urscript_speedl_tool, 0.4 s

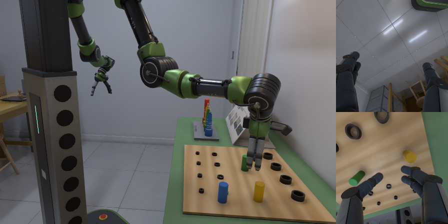R 272 326 657, 0 100 0, -42 0 -91, 37, tips 0 -27 145, 12 27 147, -12 27 146. L -490 334 1743, 0 100 0, -70 0 -71, 126, tips 0 75 145, 12 -74 147, -12 -74 147. Base. Camera 433, 1 26 97, 100 -2 0

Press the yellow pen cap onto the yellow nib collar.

speedl(in_tool([0.041, 0.070, 0.037, 0.01, -0.01, 0.00]), a=5) # right
rq_move(180) # right
set_thumb([0.000, 0.000, 0.000]) # right
set_index([0.000, 0.000, 0.000]) # right
set_middle([0.000, 0.000, 0.000]) # right
speedl(in_tool([0.001, 0.000, -0.001, 0.00, 0.00, 0.00]), a=5) # left
rq_move(0) # left
set_thumb([0.000, 0.000, 0.000]) # left
set_index([0.000, 0.000, 0.000]) # left
set_middle([0.000, 0.000, 0.000]) # left
set_base([0.000, 0.000, 0.000])
